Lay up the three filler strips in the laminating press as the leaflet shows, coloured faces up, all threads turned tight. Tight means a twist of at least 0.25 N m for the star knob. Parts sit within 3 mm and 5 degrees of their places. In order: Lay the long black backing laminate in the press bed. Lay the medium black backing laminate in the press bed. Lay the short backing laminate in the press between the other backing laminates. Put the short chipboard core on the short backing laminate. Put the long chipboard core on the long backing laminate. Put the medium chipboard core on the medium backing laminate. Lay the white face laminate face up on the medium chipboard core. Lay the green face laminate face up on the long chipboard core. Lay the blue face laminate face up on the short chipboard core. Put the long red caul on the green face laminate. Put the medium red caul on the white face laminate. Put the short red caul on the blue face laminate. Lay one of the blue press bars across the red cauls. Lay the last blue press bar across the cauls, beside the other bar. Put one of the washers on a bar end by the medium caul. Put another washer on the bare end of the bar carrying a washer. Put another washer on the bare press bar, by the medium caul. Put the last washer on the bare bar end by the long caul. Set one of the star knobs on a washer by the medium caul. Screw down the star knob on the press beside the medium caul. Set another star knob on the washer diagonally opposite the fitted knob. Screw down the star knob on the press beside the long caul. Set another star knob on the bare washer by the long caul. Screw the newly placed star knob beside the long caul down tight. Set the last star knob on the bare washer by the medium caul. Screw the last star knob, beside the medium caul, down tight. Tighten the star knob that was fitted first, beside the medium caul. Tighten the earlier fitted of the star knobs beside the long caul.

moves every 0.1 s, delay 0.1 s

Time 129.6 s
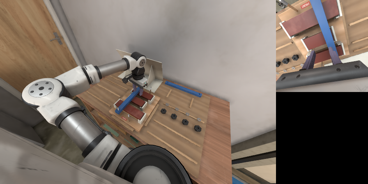C546 R504612358500600499431501572045e439552302

R560499510500520499500
R560500511500520499500
R560502512501521500500
R560504513501521500500
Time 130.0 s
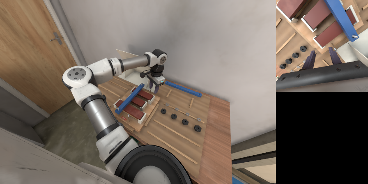C546 R531612363500600499456501590045e457553319

R560504514500521499500
R559505515500521499500
R558506516501520499500
R558507516501520499500
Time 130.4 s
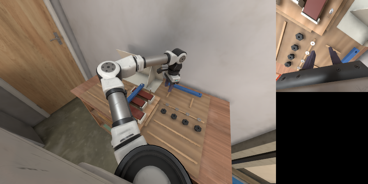C546 R557614370500600499487501599045e480557331

R558507517501521500500
R558508518501521500500
R558509520501520499500
R557511521500520499500
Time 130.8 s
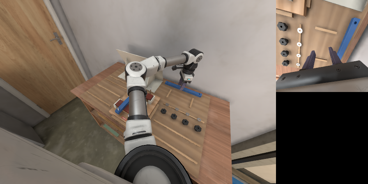C546 R582617378500600499518501598045e507562336

R555513521501520499500
R549513519501519499500
R541513517501516500500
R528513513501511500500
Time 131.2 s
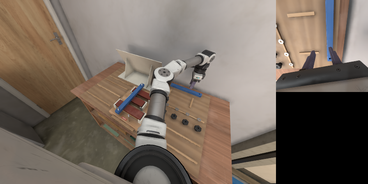C546 R605622386500600498546502589045e538568331

R516511508501507499500
R506506505501504499500
R501502502501501500500
hold
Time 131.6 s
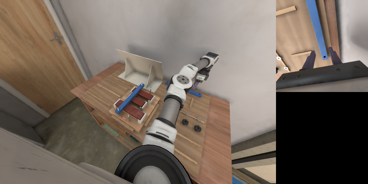C546 R611626389500600499554501584045e546571327

hold
hold
hold
R491503506501500500500
R482506512
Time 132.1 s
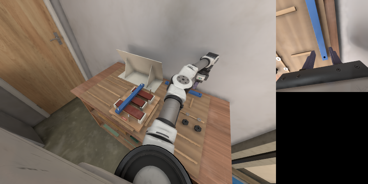C546 R611626389500600499554501584045e544571328

R473510518
R469514520
R472518518
R480521512
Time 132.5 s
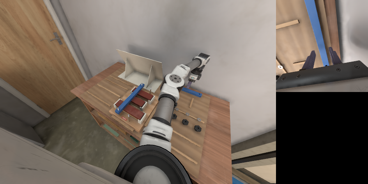C546 R599631397500600500554500584045e536573332

R490523506
R497522502
R500517500
R501512500
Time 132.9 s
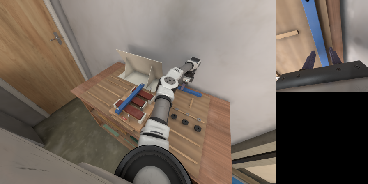C546 R595641399500600500554500584045e535578332

R500506500
hold
hold
hold
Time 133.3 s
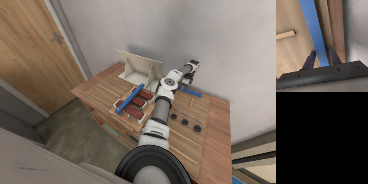C546 R595643399500600500554500584045e535579332

R500500500501500500475
hold
hold
hold
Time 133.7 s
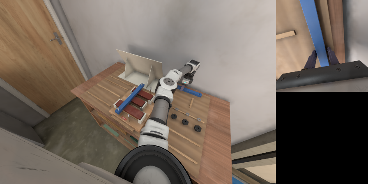C546 R595643399500600501554499584028e534578333

hold
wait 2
R501491500499500499500
R500481499499499499500
R498468496500497500500
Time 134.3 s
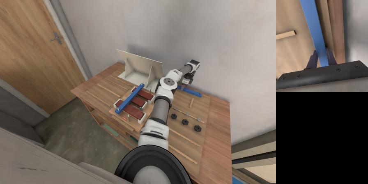C546 R595641399501600500554500584028e533577332

R494459491500494500500
R487463480500488500500
R478471470499483500500
R470476464499480500500
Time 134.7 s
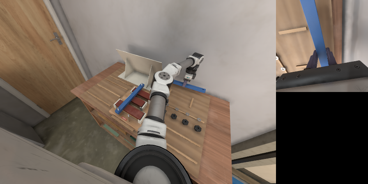C546 R591627393500600501541499591028e518568336

R462477460499477500500
R456480459499476500500
R452482461499475500500
R450485464499475500500
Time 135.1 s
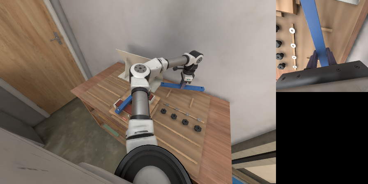C546 R575618375501600501508499600028e491559334

R448486467499476500500
R445488470499476500500
R444489472499475500500
R442491475499475500500e446491469
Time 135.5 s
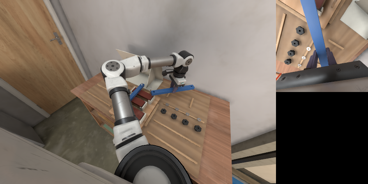C546 R552613361501600501471500596028e466553324

R442492477499475500500e449494466
R441495480499475500500
R440496482499475500500
R442497485499477500500
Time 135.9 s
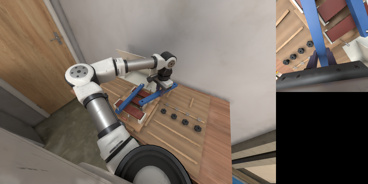C546 R527611351501600500437500578028e444550307

R448498489499479500500
R459500493499483501500
R471501496500488501500
R484501498500494500500
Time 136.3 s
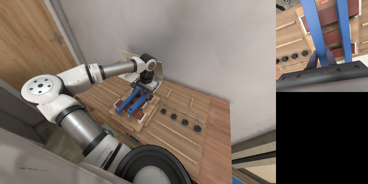C546 R507611346500600500418501557028e433549292

R493500499
R499499500500499500500
hold
hold
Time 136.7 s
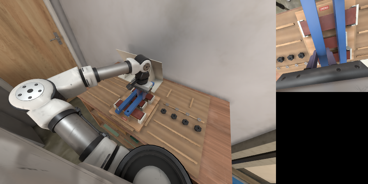C546 R504611346501600500415501553028e432549291

R499500500
R499502500
R500504500500500501500
R500504500
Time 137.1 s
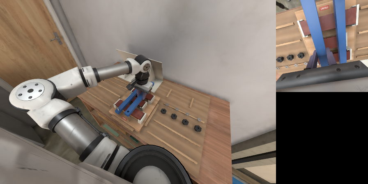C546 R504612346501600500415501553028e432550291

R500504500
R500504500
R500504500
R500504500
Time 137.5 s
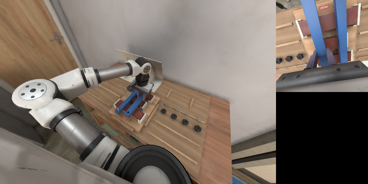C546 R504615346500600500415500553028e432551292

R500504499
R501504499
R500503500
R500503500
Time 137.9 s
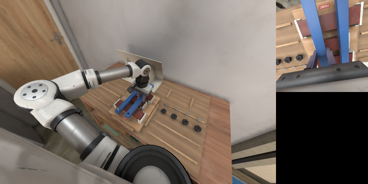C546 R504617346500600500415500553028e432552292

R500503500
hold
hold
hold
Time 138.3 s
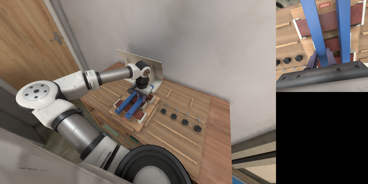C546 R504619346500600500415500553028e432552292

R500499500
R500501500
R500503500
R500504500
R500504500
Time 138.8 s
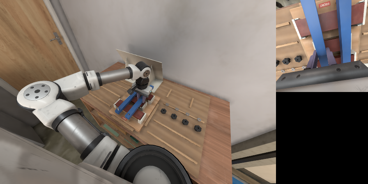C546 R504620346500600500415500553028e432553293

R500503500
R500503500
R500504500
R500504499
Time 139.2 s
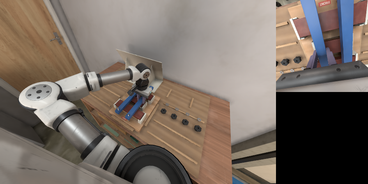C546 R504623346500600500415500553028e432554293

R500503499
R500502500
R500501500
hold
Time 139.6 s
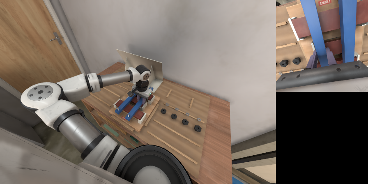C546 R504624346500600500415500553028e432555293

hold
R500500500501500499517
hold
hold
hold
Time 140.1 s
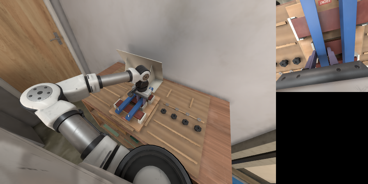C546 R504624346500600501415500553045e432555293

hold
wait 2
R500489500499500500500
R504478500499501500494
R521476503500504501500
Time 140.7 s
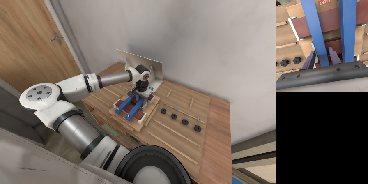C546 R504621346501600500416500554045e432553293

R541480506500507501500
R555492508499508500500
R560503509500508500500
R562510508500508500500
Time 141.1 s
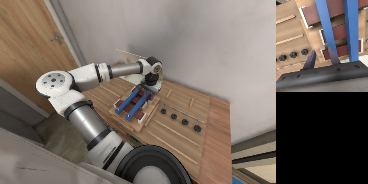C546 R523615349500600499421500562039e447550309

R560514508500509499500
R554517507501508499500
R544518506501506499500
R530517504500505499500
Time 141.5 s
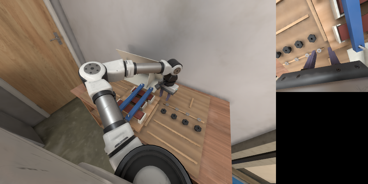C546 R547621353500600499430500571039e465554324

R516515503500504500500
R506509501
R502503500
hold
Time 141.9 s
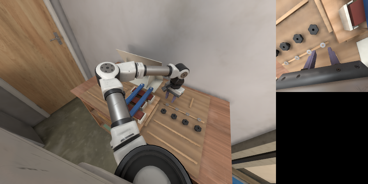C546 R554627354500600499433500574039e469556326

hold
R499508502501500499500
R499516503
R499521502
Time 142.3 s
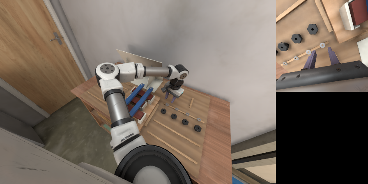C546 R554630355500600500433500574039e469558327

R500523501
R500522500
R500519501
R500514500
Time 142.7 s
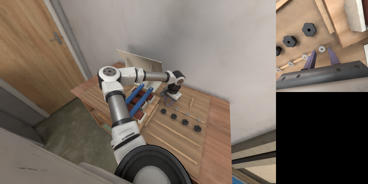C546 R553639355500600500433500574039e470562328

R500510500
hold
hold
hold
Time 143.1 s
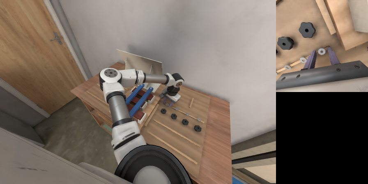C546 R553642355500600500433500574039e470564328

R500500500500500500479
hold
hold
hold
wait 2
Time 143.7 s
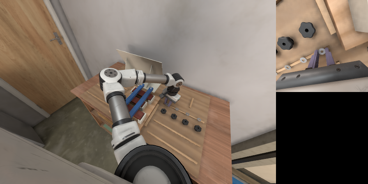C546 R553642355500600500433500574022e470564328

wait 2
R500491500500500501500
R499479500500501501500
R495465503500505501500
R488457509500511500500e488484491
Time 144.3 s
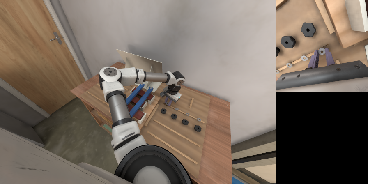C546 R553636355500600500434499575022e469559327

R474455518500517500500e482487488
R462459525499520500500
R455465530499521500500
R452471533500522501500
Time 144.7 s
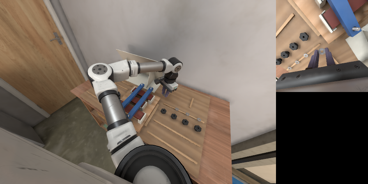C546 R540617363500600500455500590022e460554321

R450476534500522501500
R449481534500522500500
R451488533500520500500
R457494529500518501500
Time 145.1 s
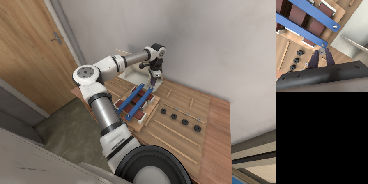C546 R518607378500600500487500599022e452555316

R469499521501513501500
R481503514501508500500
R491503507500504500500
hold
